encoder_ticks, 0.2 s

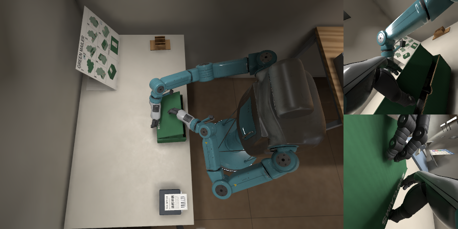R joints 76 5 -40 47 68 -76 -68, 657 -43 76, 21 1 -98, 2 100 1, 77, tips 15 1 124, 21 92 125, 4 93 125. L joints 63 24 -63 118 20 -67 45, 525 -29 132, 33 -24 -91, -75 53 -41, 78, tips 15 -1 125, 22 -94 125, 4 -93 125. Torso joints 239. Base. Camera 596 320 1218, -3 -32 -95, -100 3 3
2914,2106,1591,2587,2825,1184,1271,77,15,1,124,21,92,125,4,93,125,2768,2318,1329,3389,2280,1283,2561,78,15,-1,125,22,-94,125,4,-93,125,239,0,0,2048

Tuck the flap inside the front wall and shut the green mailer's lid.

2914,2107,1591,2589,2825,1183,1272,77,17,0,124,21,92,125,4,92,125,2736,2327,1322,3404,2228,1307,2572,73,12,-4,125,22,-93,125,4,-94,125,239,0,0,2048
